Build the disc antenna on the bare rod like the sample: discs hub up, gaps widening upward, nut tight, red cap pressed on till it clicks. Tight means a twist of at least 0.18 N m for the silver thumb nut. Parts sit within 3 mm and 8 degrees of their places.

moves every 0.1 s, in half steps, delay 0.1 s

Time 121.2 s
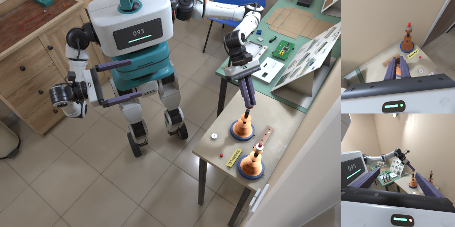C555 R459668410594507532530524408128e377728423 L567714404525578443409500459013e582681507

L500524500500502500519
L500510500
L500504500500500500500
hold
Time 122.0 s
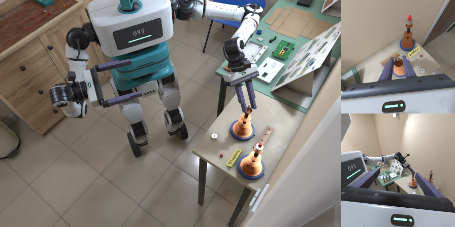C555 R459668410594507532530524408128e377728423 L567720404525578443408500460042e582683509

L467476549507490507500e505478509
L468500531514484513500e500494474
L469518515518478515500
L471530505519476517500
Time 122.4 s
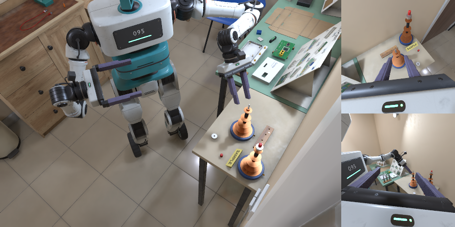C555 R459668410594507532530524408128e377728423 L560717413525583450412497452045e582679510

L465544494519476517500
L460558485521476518500
L457570478521476520500
L456574474519474519500
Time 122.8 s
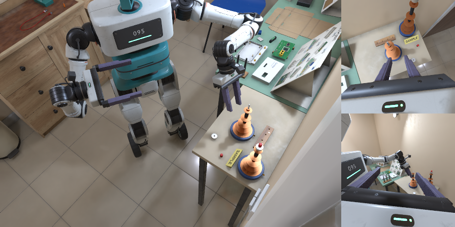C555 R459668410594507532530524408128e377728423 L552727411520592468423495436045e579685496

L456574472519474517500
L456572472517476517500
L456572472517476517500
L456572472517476517500
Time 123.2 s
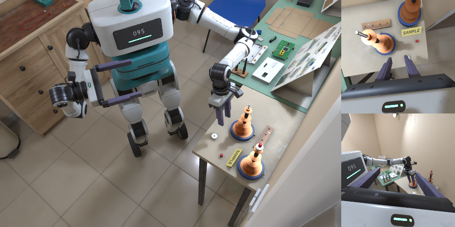C555 R459668410594507532530524408128e377728423 L542746405510599487440496420045e570694478

L454572470517476517500
L458566473517478517500
L474540485510486510500
L491512494
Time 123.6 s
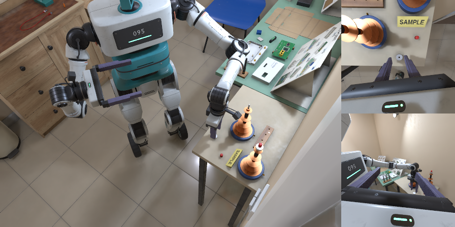C555 R459669410594507532530524408128e377728423 L534758400500600500452500412045e562699470

hold
hold
L502522498
L502540500
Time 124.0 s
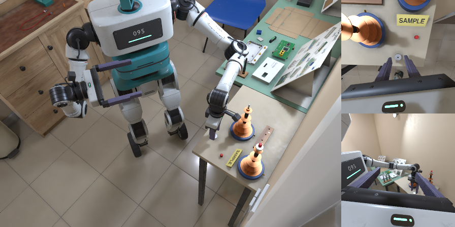C555 R459668410594507532530524408128e377728423 L533759399500600500453500412045e561700469

L502536500500502500500
L500522500
hold
hold
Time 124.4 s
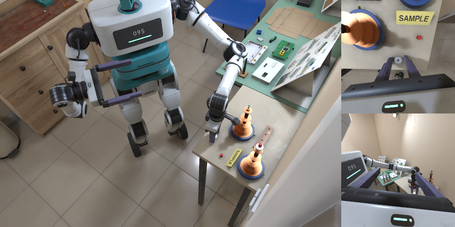C555 R459668410594507532530524408128e377728423 L533766399500600500452500412045e560702469

L500500498500500500460
L500500498500500500460
L500500500500500500460
hold
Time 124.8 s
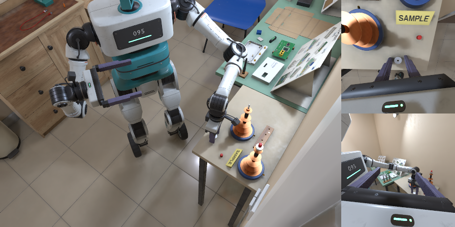C555 R459668410594507532530524408128e377728423 L533766399500600500452500412035e560702469

L500500500500500500474
hold
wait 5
L500468500
L502436500
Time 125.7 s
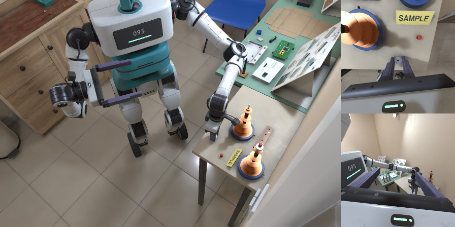C555 R459668410594507532530524408128e377728423 L533766399500600500452500412025e560702469

L511418504
L523414508
L531408509e526446502
L535404510e533426508
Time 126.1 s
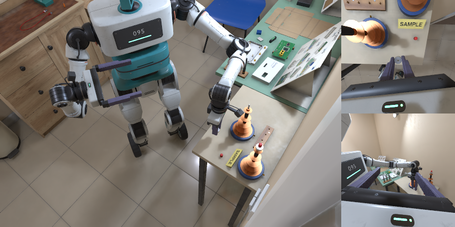C555 R459668410594507532530524408128e377728423 L536750400500600500452500412025e563696469

L539404511e533414510
L539404511e528410513
L537404510e523412518
L539406511e517422517
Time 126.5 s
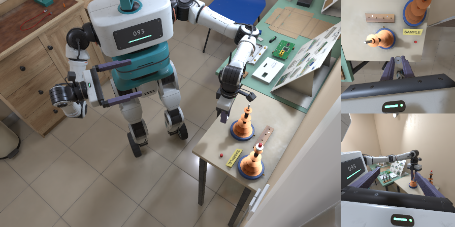C555 R459668410594507532530524408128e377728423 L544729402500600500452500412025e570678471

L547412510e509430516
L559426510e510438524
L580458509e511460528
L588492509e511482528
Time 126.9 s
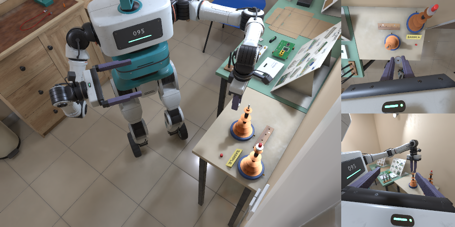C555 R459668410594507532530524408128e377728423 L554710405500600500452500412025e573662475

L560512504500498500500e508500515
L522516500
L500512500
hold
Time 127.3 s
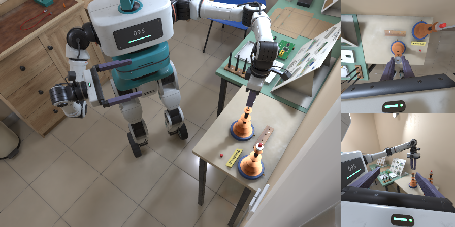C555 R459668410594507532530524408128e377728423 L567710406499600500453500412025e575661478

hold
hold
L500504500
L502510500
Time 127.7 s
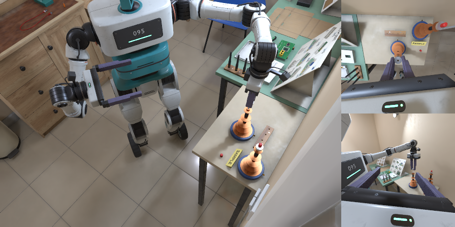C555 R459668410594507532530524408128e377728423 L567711406500600500453500412025e575661478

L502514500
L500514500
L500510502
hold
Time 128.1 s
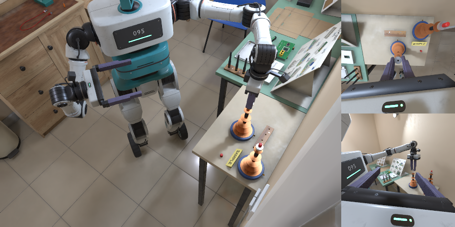C555 R459668410594507532530524408128e377728423 L567713406500600500453500412025e575662479

hold
L500498500
L500490500
L500488500
